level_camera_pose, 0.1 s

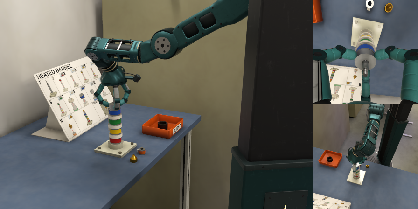R -156 481 1395, 0 100 1, -71 1 -71, 39, tips 0 -28 136, 24 14 136, -24 14 137. Base. Camera 652, 0 32 95, 100 0 0
R461620599500600501429501429039t500500500i500500500m500500500 B500500500

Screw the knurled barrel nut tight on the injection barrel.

R461613599500600500446500416044t500497500i502501499m498501499
